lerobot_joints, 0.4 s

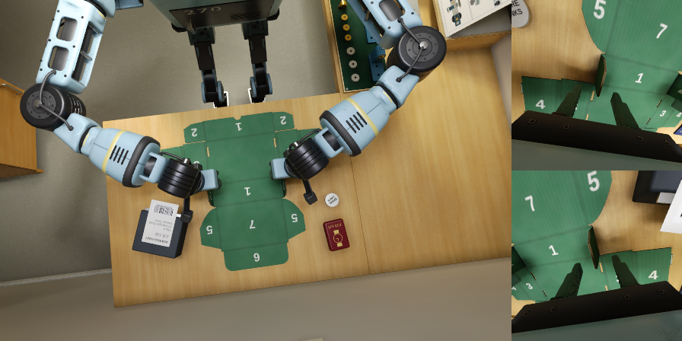R joints 107 30 -90 89 -90 80 -121, 539 -111 935, 0 15 -99, -1 -99 -15, 55. L joints 114 29 -101 89 -83 72 -121, 536 105 936, 1 -17 -99, 0 -99 17, 55. Torso joints 446. Base. Camera 634 16 1827, -13 1 -99, 14 99 0
{"right_j1.pos": 106.9, "right_j2.pos": 29.7, "right_j3.pos": -89.8, "right_j4.pos": 88.6, "right_j5.pos": -90.0, "right_j6.pos": 80.0, "right_j7.pos": -121.1, "right_grip.pos": 50, "left_j1.pos": 114.4, "left_j2.pos": 29.1, "left_j3.pos": -100.5, "left_j4.pos": 89.5, "left_j5.pos": -82.9, "left_j6.pos": 71.9, "left_j7.pos": -120.9, "left_grip.pos": 50, "t1.pos": 446.5, "forward.pos": 0.0, "left.pos": 0.0, "turn_left.pos": 0.0}

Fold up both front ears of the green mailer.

{"right_j1.pos": 106.9, "right_j2.pos": 40.0, "right_j3.pos": -92.8, "right_j4.pos": 112.9, "right_j5.pos": -94.8, "right_j6.pos": 81.3, "right_j7.pos": -106.6, "right_grip.pos": 50, "left_j1.pos": 117.6, "left_j2.pos": 38.4, "left_j3.pos": -105.6, "left_j4.pos": 113.3, "left_j5.pos": -89.1, "left_j6.pos": 71.5, "left_j7.pos": -105.9, "left_grip.pos": 50, "t1.pos": 446.4, "forward.pos": -0.1, "left.pos": -0.2, "turn_left.pos": 0.0}
